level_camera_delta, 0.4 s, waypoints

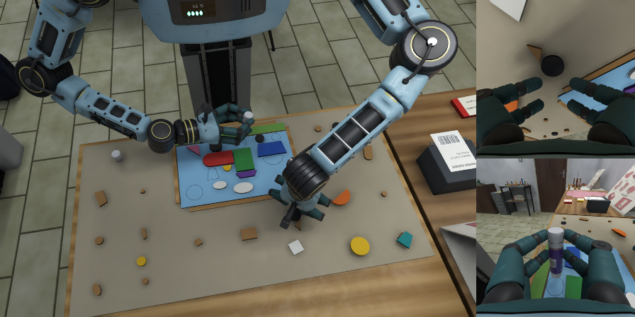R 5 702 523, 93 17 33, 33 0 -94, 16, tips 18 -16 131, 19 17 130, -19 17 131, -19 -16 130. L 133 778 327, 8 98 18, -87 -2 49, 32, tips 19 25 109, 19 -24 109, -19 -24 109, -19 24 109. Base. Camera 805, -2 86 50, 100 2 0

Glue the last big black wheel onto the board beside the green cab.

R499500500500500500485t500522490i501464477m501464478r501536477 L503503497500496499499t500499499i500499500m500500500r500500500 B500500500
